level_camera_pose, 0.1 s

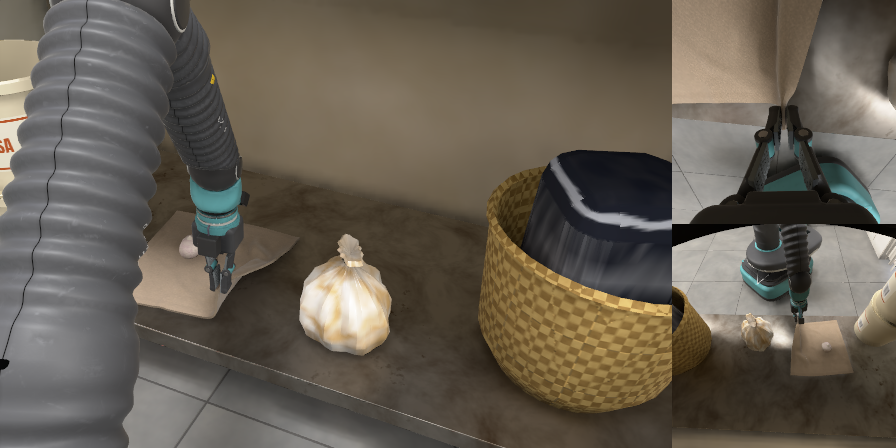R -171 639 736, -4 100 1, 97 4 -22, 6. Camera 870, 3 57 82, 100 -5 0
R457660434496600501597504478006

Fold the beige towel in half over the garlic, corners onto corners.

R446656436497600501598503478008
